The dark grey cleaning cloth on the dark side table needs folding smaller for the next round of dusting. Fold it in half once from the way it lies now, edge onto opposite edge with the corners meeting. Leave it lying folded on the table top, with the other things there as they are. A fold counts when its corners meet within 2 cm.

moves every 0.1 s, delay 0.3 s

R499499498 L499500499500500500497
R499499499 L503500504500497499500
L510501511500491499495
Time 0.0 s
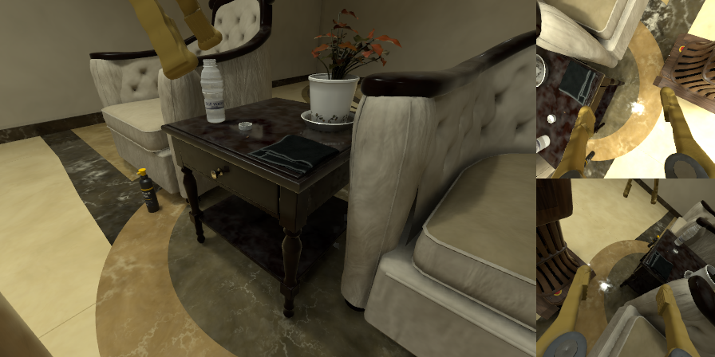C530 R566497288427558535529481594100e576419211 L482504318541590513496515401100e386479309

L517504521500485498500
L523506528500481498496
L526508533500479497500
L526510535500478497496
L525512537501477497500
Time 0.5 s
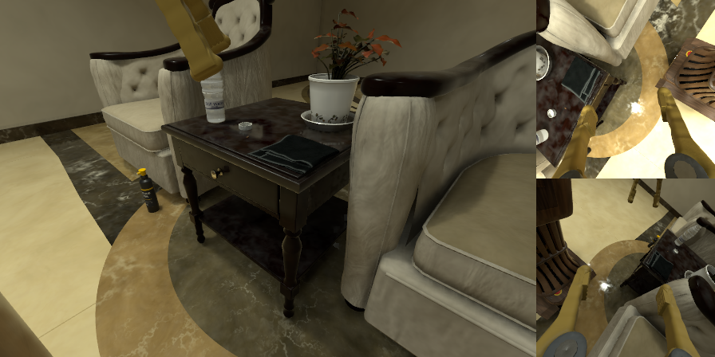C530 R566497288427558535529481594100e576419211 L487505324541590518511515402089e390473312

L523514537501477497496
L522516538501477496500
L520517537500478496495
L518520537500478496500
L516521537500477496496
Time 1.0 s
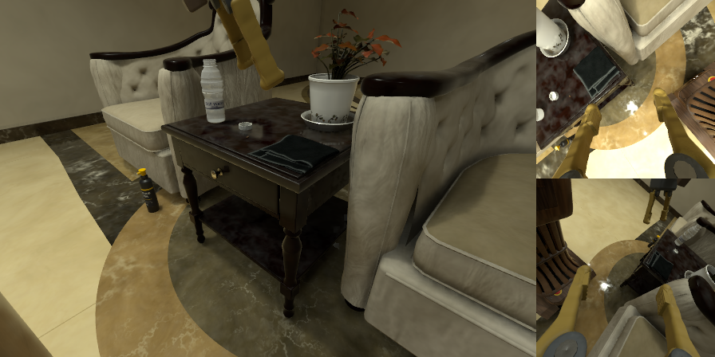C530 R566497288427558535529481594100e576419211 L498511340535588531543514411081e401461320

L515523537501477497500
L513524537501477497496
L512525536501477497500
L510527535500477496496
L509528534500477496500
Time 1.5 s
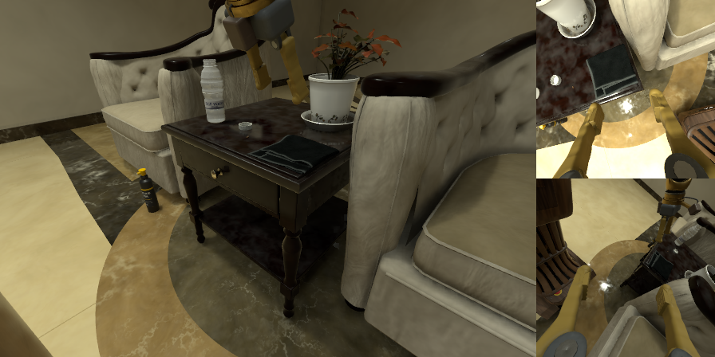C530 R566497288427558535529481594100e576419211 L506521356527587541571511431068e415456326

L508530534500477496496
L507531533500477497500
L506532532500477497500e546517510
L505532531500477497500e547522509
L505533530500476497500
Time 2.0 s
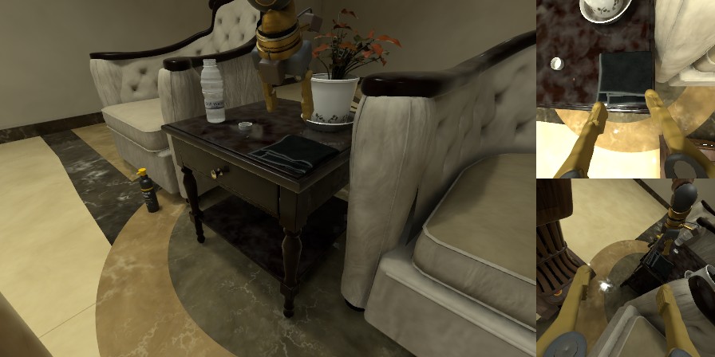C530 R566497288427558535529481594100e576419211 L510534372515586548591507459060e430458331

L505533528500476497500
L504532524500477496500
L503527520500479497500
L502521515500482497500
L501514509500487498500
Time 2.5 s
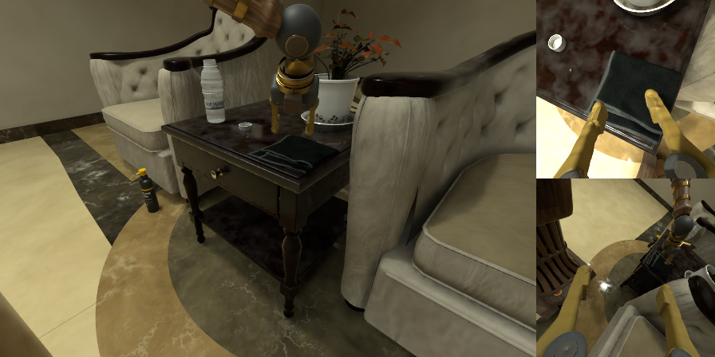C529 R562496291427558535530481594100e571418215 L509547388502586551600503492060e442465337

L500507504500493499500
hold
hold
hold
hold
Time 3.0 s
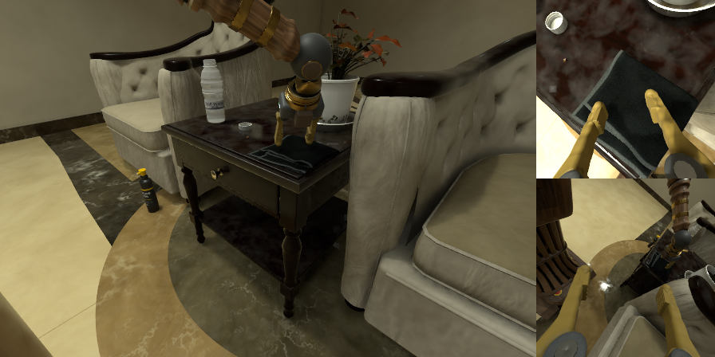C529 R562496291427558535530481594100e571418215 L510554393495587550600500510060e449469337

hold
L497498498
L497497498
hold
hold
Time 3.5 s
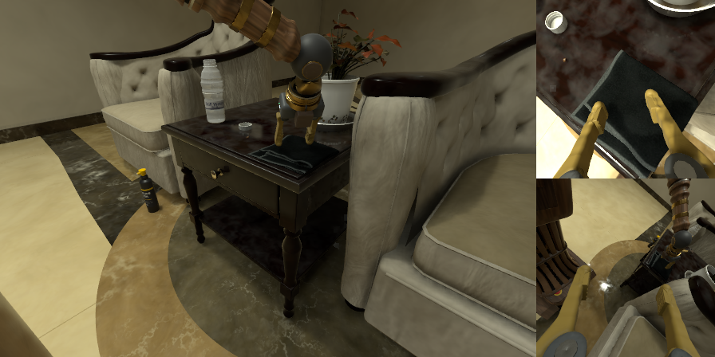C529 R562496291427558535530481594100e571418215 L510554393495587550600500510060e449469337

L498499498
hold
hold
L499500499
L500502499
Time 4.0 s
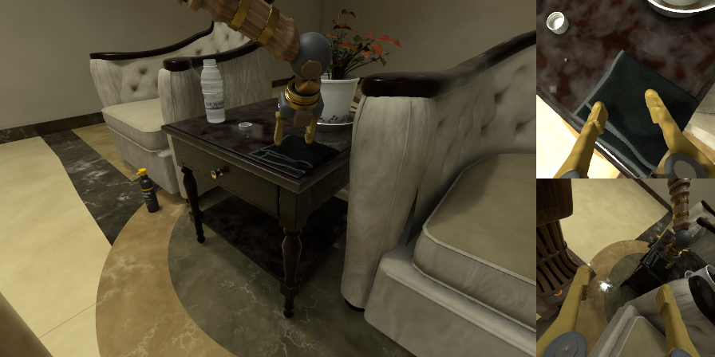C529 R561496291427558535530481594100e571418215 L509553393495587550600500510060e449469337

L500505499
L501506499
L500506499
L500505499
L499506498
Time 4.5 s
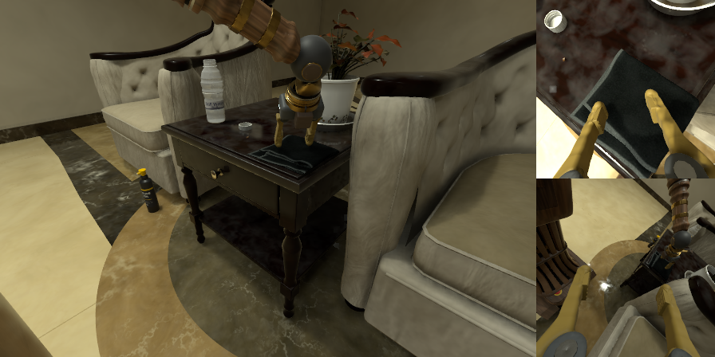C529 R562496291427558535530481594100e571418215 L510555393495587550600500510060e450470337

L499506498
L499506498
L499506498
L498506498
L499498498
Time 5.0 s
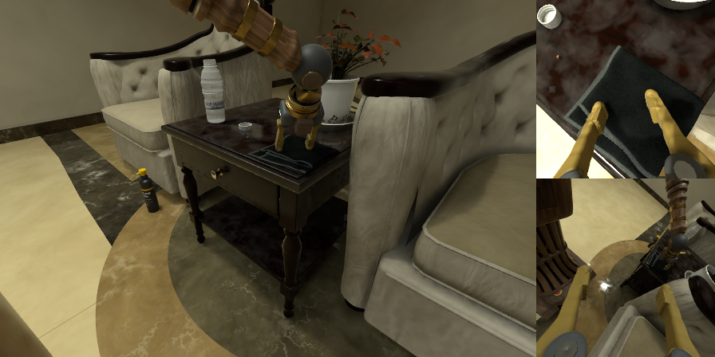C529 R562496291427558535530481594100e571418215 L510558393495587550600500510060e451472336

R499500499 L499498498
hold
hold
hold
hold
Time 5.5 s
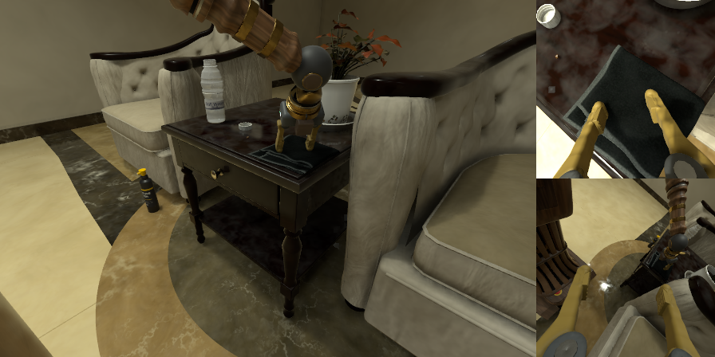C529 R561496291427558535530481594100e571418215 L510558393495586550600500510060e451472336

L498500501500507499500
L498500503499515499500
L497500505500522499500
L497500505500524500500
L497500505500524500500
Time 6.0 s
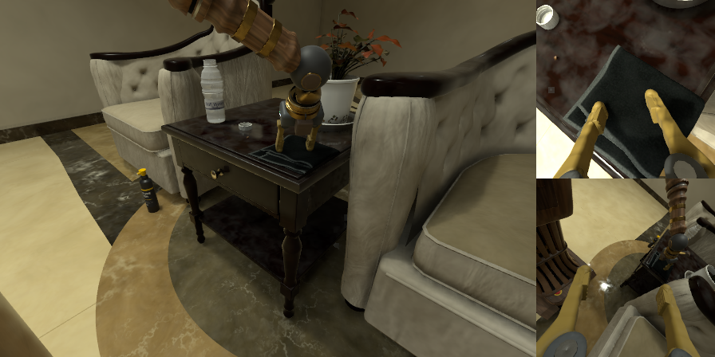C529 R561496291427558535530481594100e571418215 L510558394499587550600500503060e449472337

L497500505500524500500
L497500505500524500500
L497500504500525500500
L496500504501525500500
L496500503501525500500
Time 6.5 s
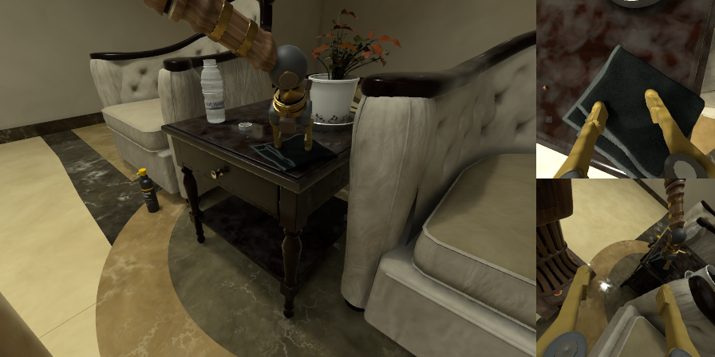C529 R561496291427558535530481594100e571418215 L510558396516587547595499468060e441471337

L496500504501524500500
L497500503500524500500
L497500503500524499500
L497500503500524499500
L496499503501524499500
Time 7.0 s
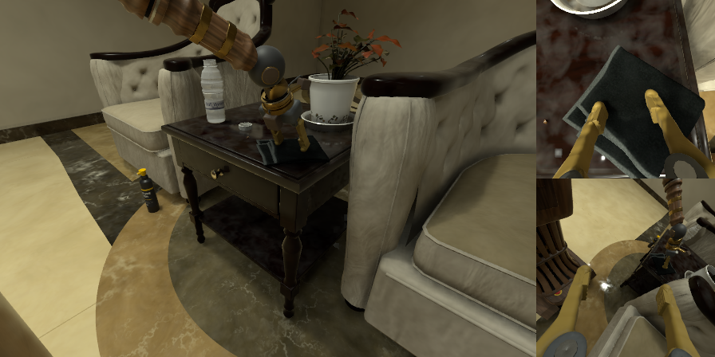C529 R562496291427558535530481594100e571418215 L510558399532587538577500437060e435473337

L496499503501523500500
L497494501500517500500
L498488500500508500497
L501484498501497500500
L504485497501489501497
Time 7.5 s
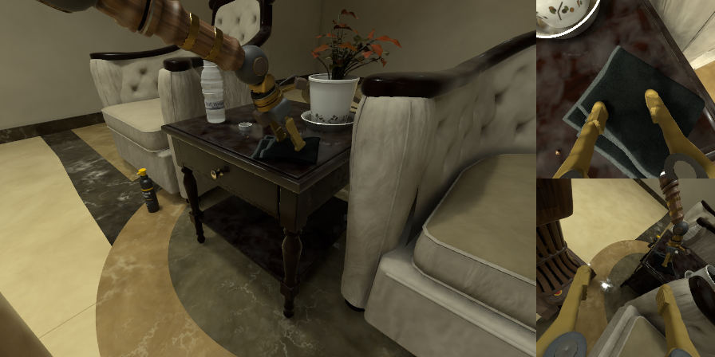C529 R561496291427558535530481594100e571418215 L509558401543587526552499415060e433479337

L510488495501483501500
L514491493501479502497
L517493492501478502500
L518495492501477502500
L518498492501477501500
